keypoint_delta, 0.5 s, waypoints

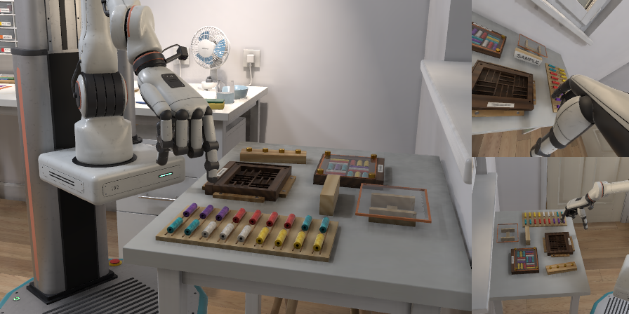R -93 310 1053, 0 100 0, 70 0 -71, 91, tips 22 -12 176, 22 140 178, 9 62 105, -14 57 94, -30 56 84. Base. Camera 377, 0 27 96, 100 -1 0

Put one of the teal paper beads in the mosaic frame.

R535498473533500484465501517t500525500i499477500m500500500r500500499l500500500
